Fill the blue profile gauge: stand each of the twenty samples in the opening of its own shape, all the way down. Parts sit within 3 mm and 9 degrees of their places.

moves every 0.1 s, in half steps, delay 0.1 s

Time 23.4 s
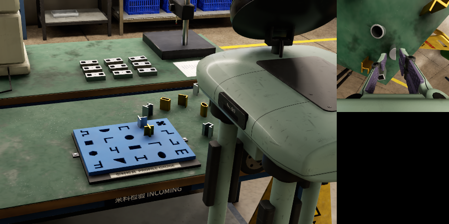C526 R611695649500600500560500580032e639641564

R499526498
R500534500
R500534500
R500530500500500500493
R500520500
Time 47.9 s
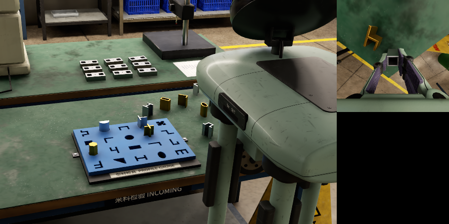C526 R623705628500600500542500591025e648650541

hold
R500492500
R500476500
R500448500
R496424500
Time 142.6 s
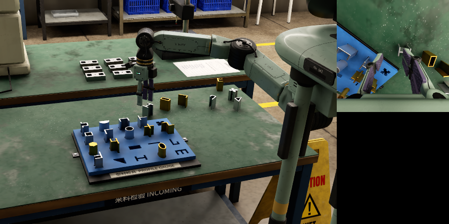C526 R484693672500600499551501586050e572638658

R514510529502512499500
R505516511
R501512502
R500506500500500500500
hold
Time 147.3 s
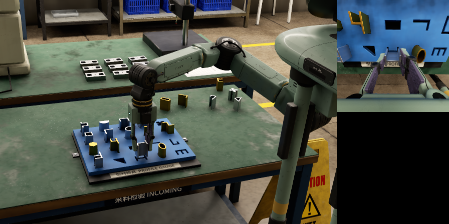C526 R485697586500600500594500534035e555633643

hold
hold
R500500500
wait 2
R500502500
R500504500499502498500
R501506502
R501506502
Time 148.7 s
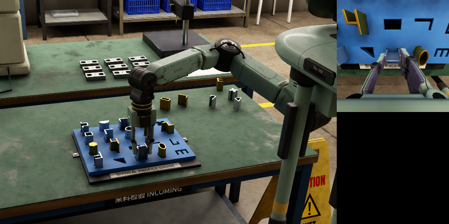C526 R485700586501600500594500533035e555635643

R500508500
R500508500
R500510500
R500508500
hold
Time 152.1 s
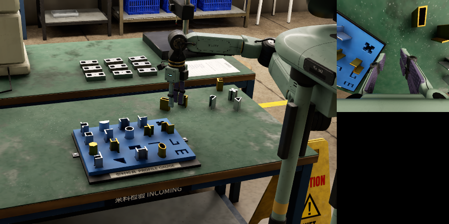C526 R515693671500600499555500583037e604640670

R543500615500474500500
R538500606502476499500
R529502584502482499500
R520506557502488499500
R509510527503492501500
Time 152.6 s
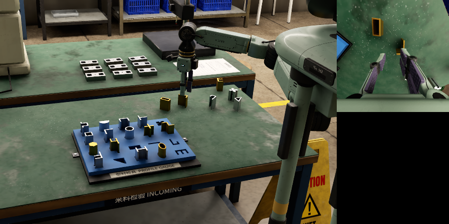C526 R525693699500600499536501593037e610643672

R502514508
R498510501
hold
hold
R500500500
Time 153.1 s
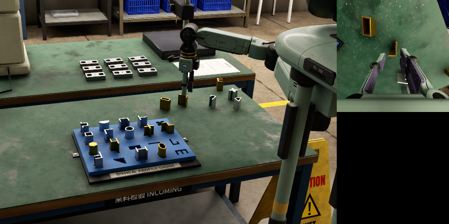C526 R526695703500600500533500594037e610644672

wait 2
R500506500
R499514498
R499526498
R500532500
R500534500
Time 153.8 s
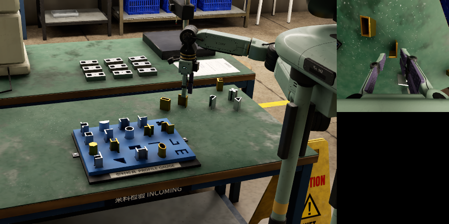C526 R526698703500600500533500594037e611646672

R500530500500498500492
R500522500
R501512502
hold
R500502500
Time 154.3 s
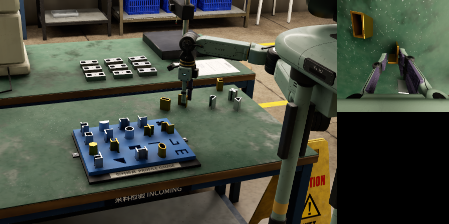C526 R526705703500600500532500595029e611649673

R500500500500500500483
hold
R500500500
hold
hold
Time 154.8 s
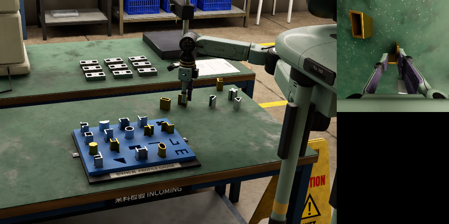C526 R526705703500600500532500595022e611649673

hold
hold
hold
R499490498
R497476495
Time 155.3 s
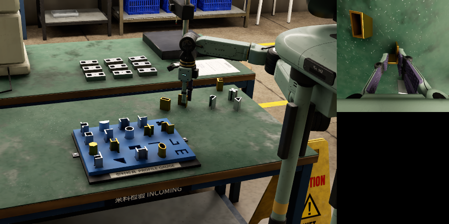C526 R526705703500600500532500595022e611649673

R495448480500496500500
R489426461500492500500
R477416429500486500500
R470422401499480498500
R465448386499476498500
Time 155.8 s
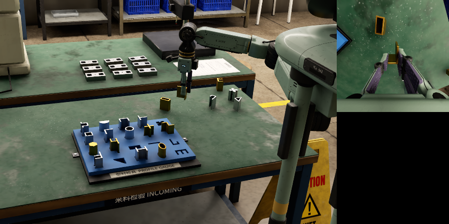C526 R523691694500600500527500596022e610642672

R464472379497474499500e475490495
R464492375497472499500
R463498373498472501500
R464500375500474500500
R464500375498474501500
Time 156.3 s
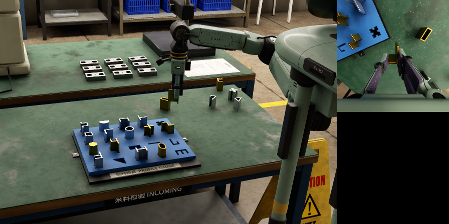C526 R514683663500600500504500600022e603637669

R463500378497474499500
R462500376497474499500
R464502379500474500500
R464506379500474500500
R470522396498478501500
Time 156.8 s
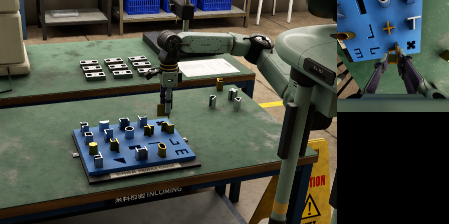C526 R504683630501600500480500598022e587635664

R474540412498482501500
R485554447498490501500
R493558472500494500500
R497544490
R499526498
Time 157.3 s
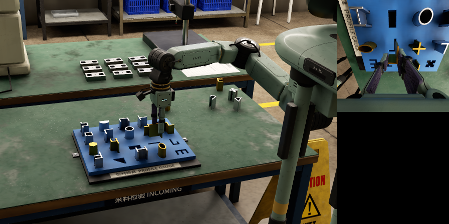C526 R499694611501600500467500594022e575639660

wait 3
R500500500
hold
hold
R500502500
R500504500501500502500
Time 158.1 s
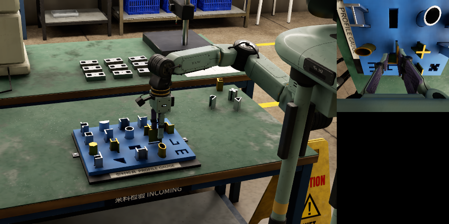C526 R499697611501600500466500594022e574640660

R498506501
R499506503
R500508500
R500510500
R500510500
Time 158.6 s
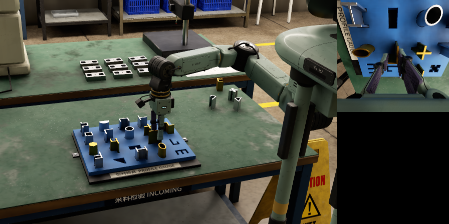C526 R499699611500600501466499594022e574641660

R500510500e500512504
R500510500
R500508500
R500508500
R500510500
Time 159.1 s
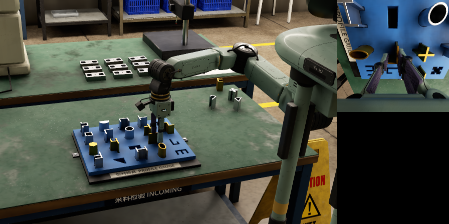C526 R499701611500600501466499594022e574643661

R500508500
hold
R500502500
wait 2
R500502500500500500510
R500502500500500500509
hold
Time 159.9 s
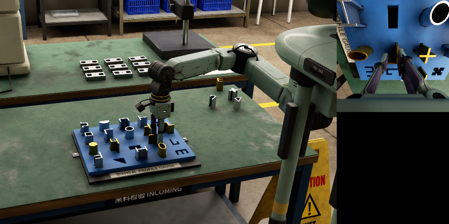C526 R499702611500600501466499594022e574644661

hold
hold
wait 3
R500488500
R501474502
R503456505
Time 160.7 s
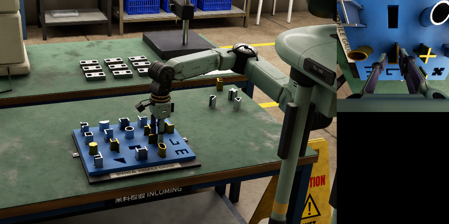C526 R499702611500600501466499594031e574644661

R510450515500496500507
R524462539500492500500
R539484563500486500500
R554496589500482500500
R561500603499478498500
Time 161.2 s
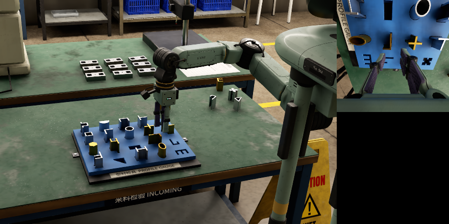C526 R503693619499600501461499592038e582640664

R565502611499476498500
R569502613500476500500
R568500611500476500500
R568500611500476500500
R568500611501476497500e581522510
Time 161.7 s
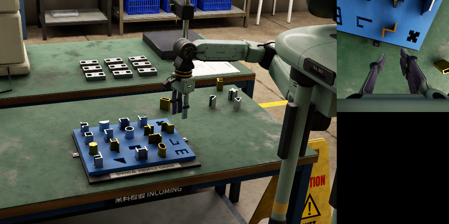C526 R520693647499600500443500582038e607644672

R569500613501476497500
R569500613502476499500
R567500610502476499500e568484493
R568500611502476499500e563478491
R569500613500476500500e552490492
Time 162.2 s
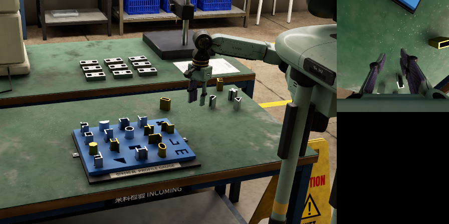C526 R538693676499600500427500568038e627647672

R562502605500476500500
R559502598502478499500
R545502576502484499500
R530504550502488499500
R515510526
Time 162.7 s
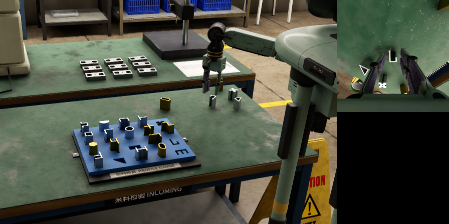C526 R554693703500600499415500553038e637647671

R505516509
hold
R500504500500500500500
hold
hold
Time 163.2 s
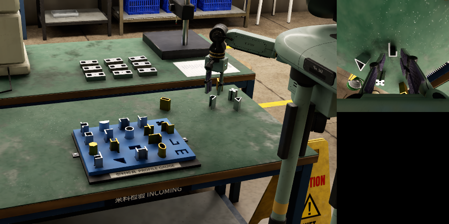C526 R556695706500600500413500550038e638648671

hold
R497506499
R497514499
R499526498
R499532498500498500500
R499534498
